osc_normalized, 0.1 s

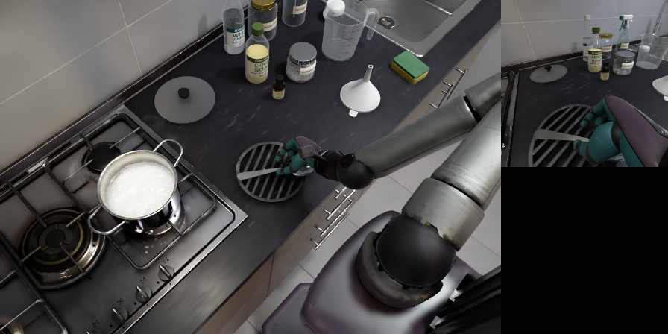R 409 -95 46, 43 44 -79, 71 -71 -1, 13, tips 15 27 125, 15 66 127, 7 44 72, -10 41 64, -22 39 58. Camera 91 348 935, 35 -37 -86, -72 -70 1

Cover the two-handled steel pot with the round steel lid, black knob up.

[0.131, 0.003, 0.042, 0.001, -0.001, -0.017, 0.13, -0.004, 0.020, 0.007, 0.000, -0.009, 0.000, 0.000, 0.000, 0.000, 0.000, 0.000, 0.011, 0.000, 0.000, 0.000]
